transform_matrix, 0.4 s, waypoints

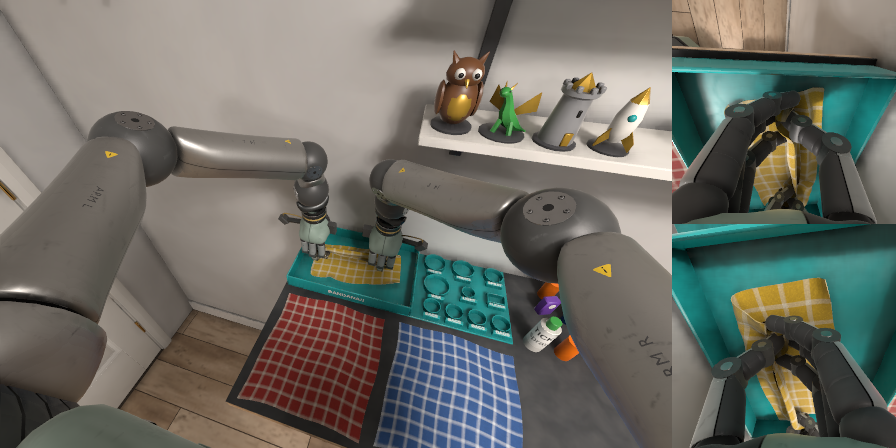R 643 62 32, 10 1 -100, -100 0 -10, 0, tips 0 -9 144, 23 -8 143, 0 8 149, -23 -5 144. L 626 236 34, 10 0 -100, 100 -1 10, 0, tips 0 5 144, 23 6 143, 0 -11 150, -23 4 144. Base. Camera 136 27 647, 69 22 -69, 31 -95 0
right matrix: 0.005 -0.995 0.097 0.643 -1.000 -0.004 0.011 0.062 -0.011 -0.098 -0.995 0.032; gripper: 0.000; thumb: 0.000 -0.009 0.144; index: 0.023 -0.008 0.143; middle: 0.000 0.008 0.149; ring: -0.023 -0.005 0.144
left matrix: 0.005 0.995 0.096 0.626 1.000 -0.005 0.002 0.236 0.002 0.096 -0.995 0.034; gripper: 0.000; thumb: 0.000 0.005 0.144; index: 0.023 0.006 0.143; middle: 0.000 -0.011 0.150; ring: -0.023 0.004 0.144
base: 0.000 0.000 0.000

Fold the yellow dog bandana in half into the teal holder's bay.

right matrix: 0.005 -0.997 0.080 0.642 -1.000 -0.005 0.005 0.061 -0.004 -0.080 -0.997 0.032; thumb: 0.000 0.006 0.137; index: 0.023 -0.008 0.142; middle: 0.000 -0.008 0.142; ring: -0.023 -0.007 0.142
left matrix: 0.005 0.996 0.087 0.625 1.000 -0.005 0.006 0.237 0.006 0.087 -0.996 0.033; thumb: 0.000 -0.011 0.136; middle: 0.000 0.007 0.142; ring: -0.023 0.005 0.143
